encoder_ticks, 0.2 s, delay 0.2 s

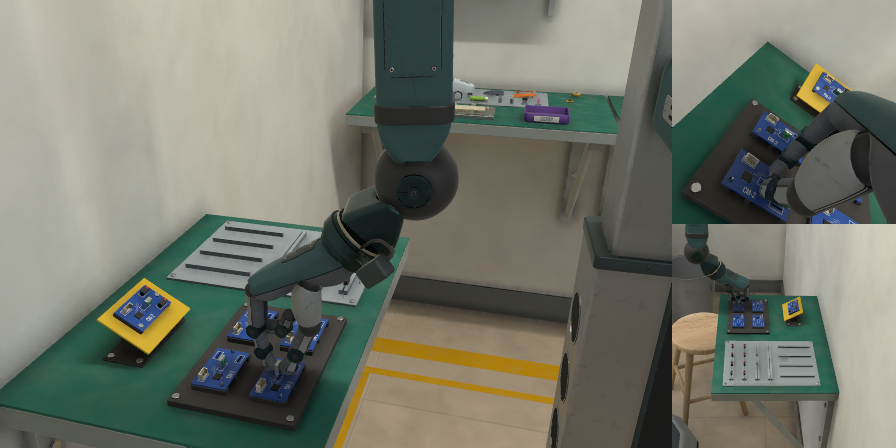R joints 85 57 126 -43 12, 119 -446 32, 13 -5 -99, -9 -100 4, 0, tips 15 38 124, 16 57 125, 7 44 71. Torso joints 755. Base. Camera 627 -261 427, -88 -22 -41, -24 97 0
3018,2699,3484,1553,2188,0,15,38,124,16,57,125,7,44,71,755,0,0,2048

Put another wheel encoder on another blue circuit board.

3017,2706,3480,1550,2189,0,15,40,124,16,56,125,7,44,72,755,0,0,2048
